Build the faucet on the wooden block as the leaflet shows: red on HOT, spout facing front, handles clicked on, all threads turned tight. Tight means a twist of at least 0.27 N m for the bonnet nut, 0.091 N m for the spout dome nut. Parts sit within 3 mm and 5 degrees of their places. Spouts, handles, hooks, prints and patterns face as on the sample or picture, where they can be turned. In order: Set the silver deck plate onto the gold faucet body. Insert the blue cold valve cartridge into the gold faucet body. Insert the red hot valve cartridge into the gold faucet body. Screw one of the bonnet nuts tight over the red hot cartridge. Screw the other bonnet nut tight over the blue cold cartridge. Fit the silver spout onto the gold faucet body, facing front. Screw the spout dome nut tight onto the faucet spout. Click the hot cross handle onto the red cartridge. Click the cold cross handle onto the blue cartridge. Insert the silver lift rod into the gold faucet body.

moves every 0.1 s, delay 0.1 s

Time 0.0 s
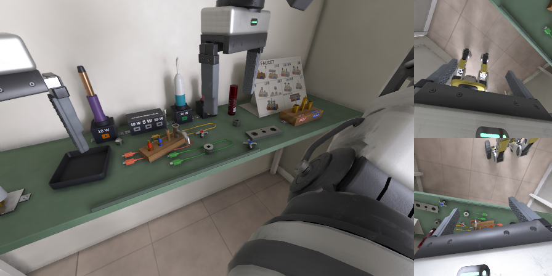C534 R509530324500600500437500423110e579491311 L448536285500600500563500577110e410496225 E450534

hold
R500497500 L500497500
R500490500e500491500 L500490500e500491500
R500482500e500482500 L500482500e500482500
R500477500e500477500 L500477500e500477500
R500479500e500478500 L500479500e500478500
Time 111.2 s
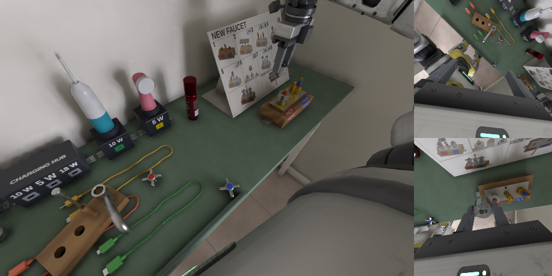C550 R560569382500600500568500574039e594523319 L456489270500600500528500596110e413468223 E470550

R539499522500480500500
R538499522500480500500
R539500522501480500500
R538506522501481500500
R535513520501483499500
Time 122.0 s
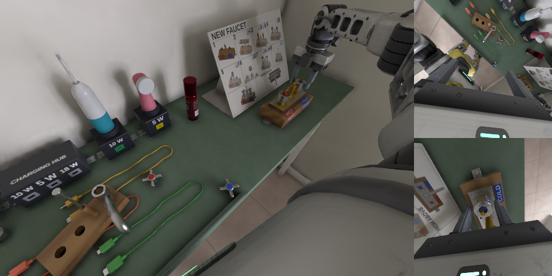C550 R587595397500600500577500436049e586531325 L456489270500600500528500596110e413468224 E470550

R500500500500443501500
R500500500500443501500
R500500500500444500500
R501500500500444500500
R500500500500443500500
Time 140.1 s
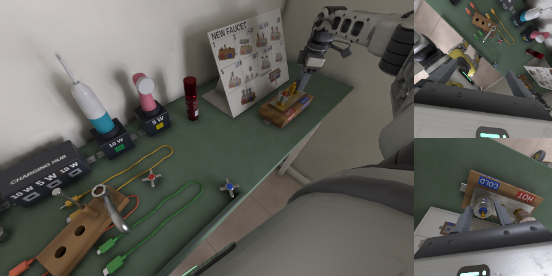C550 R587596396500600500472500404049e587531325 L456489270500600500528500596110e412468224 E470550

R500497500
R500484500
R499470499
R492459495500497500500
R484456489499494500500
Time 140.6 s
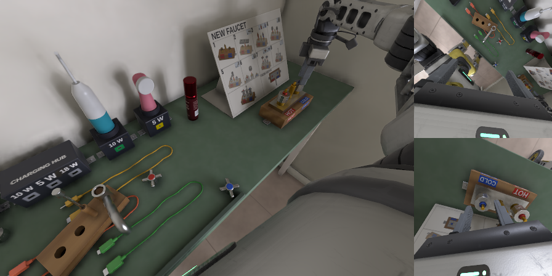C550 R585582395500600501475501403049e589527323 L456489270500600500528500596110e412468224 E470550

R472467481498490500500
R462482474498486500500
R455492470498484500500
R453497469498483500500
R453500468497483501500e503497497
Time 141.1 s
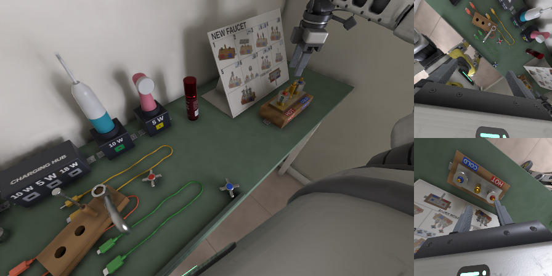C550 R566574382501600498498498400049e595525318 L456489270500600500528500596110e412468224 E470550

R453500468497483501500
R452500468497483501500
R452500468497483501500
R453500468497483502500
R453499469497483502500
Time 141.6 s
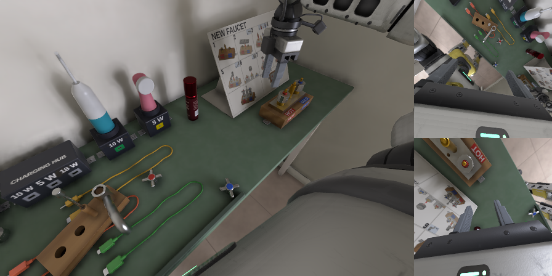C550 R539574363501600494532494405049e594524319 L456489270500600500528500596110e412468224 E470550

R453499469497483501500
R453499469498483501500e480492514
R453499469498483502500e478491514
R454498469498483502497
R454499469497483502500
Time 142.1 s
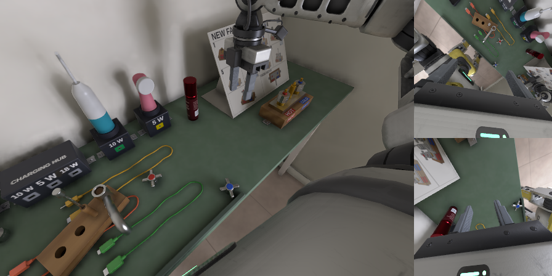C550 R516573348501600491558492419046e583521327 L456489270500600500528500596110e412468224 E470550

R454499469497484502500
R454499469498484502500
R453498469498483503500
R453499469498483503500e460492511
R454499470498484502500
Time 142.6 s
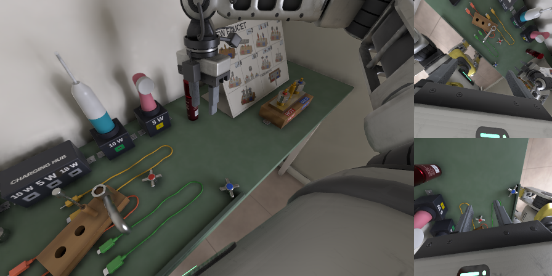C550 R491572331501599487580491441046e563518334 L456489270500600500528500596110e412468224 E470550

R454498470498484502500
R453499469497483503500
R453499470497483503500
R454499470498484503500
R454498469498484503500
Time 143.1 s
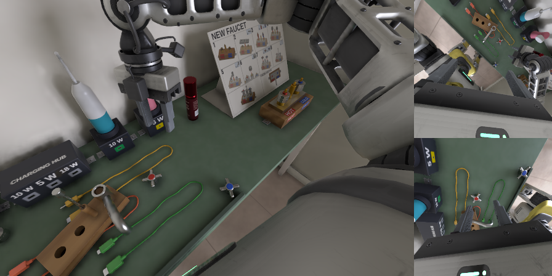C550 R466572315502599483595493468046e537517335 L456489270500600500528500596110e413468224 E470550

R454498469498483504500
R454499469498483504500
R454501469498484504500
R456506470498485503500
R462514472498487503500
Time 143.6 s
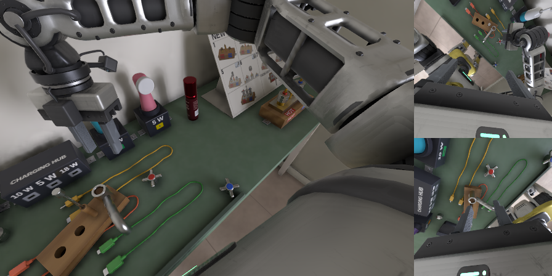C550 R442572298502598480600498499046e511519328 L456489270500600500528500596110e413468224 E470550

R477524480499492502500
R492529489
R500521496500500501500
R501510498
R500503500
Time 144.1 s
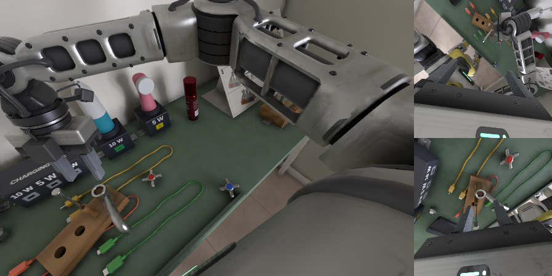C550 R436583291502598479600500506046e504525324 L456489270500600500528500596110e412468224 E470550

R500501500
hold
hold
R498512504
R495523507
R496525503500501500500
